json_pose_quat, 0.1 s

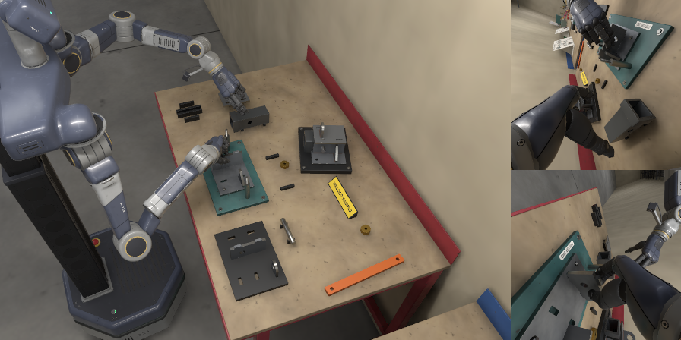R 484 -134 67, 60 0 -80, 10 99 7, 3, tips 15 37 124, 24 55 126, 6 55 125, -10 43 56, -22 42 51. L 615 48 134, 56 -6 -83, 11 99 0, 96, tips 16 12 123, 24 -106 124, 6 -107 125, -10 -40 66, -21 -39 60. Base. Camera 141 -1102 1197, 28 59 -76, 90 -43 0
{"right": {"position": [0.484, -0.134, 0.067], "rotation": [0.316, 0.059, 0.947, 0.020], "gripper": 0.003, "thumb": [0.015, 0.037, 0.124], "index": [0.024, 0.055, 0.126], "middle": [0.006, 0.055, 0.125], "ring": [-0.010, 0.043, 0.056], "little": [-0.022, 0.042, 0.051]}, "left": {"position": [0.615, 0.048, 0.134], "rotation": [0.293, 0.051, 0.955, -0.017], "gripper": 0.096, "thumb": [0.016, 0.012, 0.123], "index": [0.024, -0.106, 0.124], "middle": [0.006, -0.107, 0.125], "ring": [-0.010, -0.040, 0.066], "little": [-0.021, -0.039, 0.060]}, "base": [0.000, 0.000, 0.000]}

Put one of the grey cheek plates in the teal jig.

{"right": {"rotation": [0.317, 0.058, 0.947, 0.020], "gripper": 0.000, "thumb": [0.015, 0.051, 0.119], "index": [0.022, 0.046, 0.122], "middle": [0.006, 0.049, 0.122], "little": [-0.021, 0.041, 0.051]}, "left": {"thumb": [0.015, 0.012, 0.124], "index": [0.023, -0.105, 0.125], "middle": [0.007, -0.106, 0.125]}}
